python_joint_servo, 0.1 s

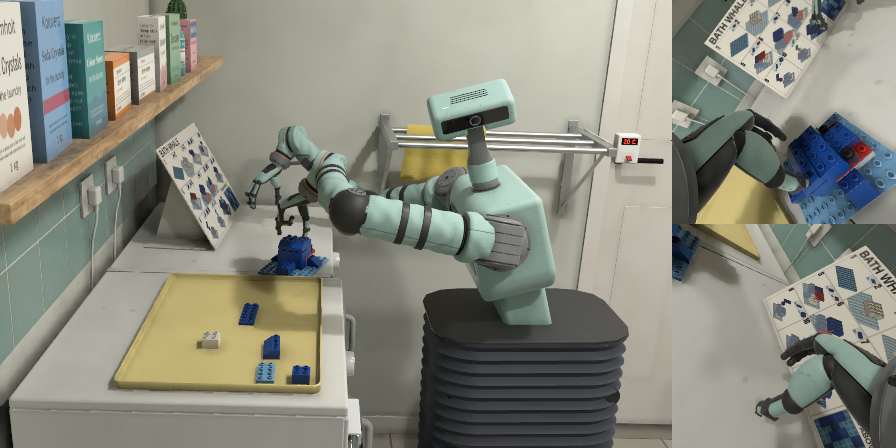R joints 65 48 17 72 99 -129 16, 639 -415 927, -1 0 -100, 86 51 -1, 64, tips 13 1 104, 18 78 105, 3 78 105. L joints 115 31 -72 93 94 -94 98, 552 -96 944, 0 0 -100, -94 35 0, 36, tips 13 -5 104, 13 -71 105, 5 -36 59. Torso joints 126. Base. Camera 497 1696 1527, -3 -95 -30, -100 2 4
right.servo_j([1.140, 0.838, 0.296, 1.265, 1.723, -2.254, 0.285])
right.gripper.move(0.064)
right.move_thumb(0.013, 0.001, 0.104)
right.move_index(0.018, 0.078, 0.105)
right.move_middle(0.003, 0.078, 0.105)
left.servo_j([2.002, 0.537, -1.250, 1.616, 1.646, -1.649, 1.707])
left.gripper.move(0.036)
left.move_thumb(0.013, -0.005, 0.104)
left.move_index(0.013, -0.071, 0.105)
left.move_middle(0.005, -0.036, 0.059)
torso.move(0.126)
base.move(0.000, 0.000, 0.000)

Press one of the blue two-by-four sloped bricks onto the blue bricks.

right.servo_j([1.140, 0.837, 0.296, 1.264, 1.722, -2.253, 0.284])
right.move_thumb(0.012, 0.000, 0.104)
right.move_index(0.018, 0.077, 0.106)
right.move_middle(0.003, 0.077, 0.105)
left.servo_j([1.994, 0.524, -1.241, 1.559, 1.636, -1.632, 1.652])
left.gripper.move(0.027)
left.move_thumb(0.013, -0.006, 0.104)
left.move_index(0.013, -0.070, 0.105)
left.move_middle(0.005, -0.036, 0.062)
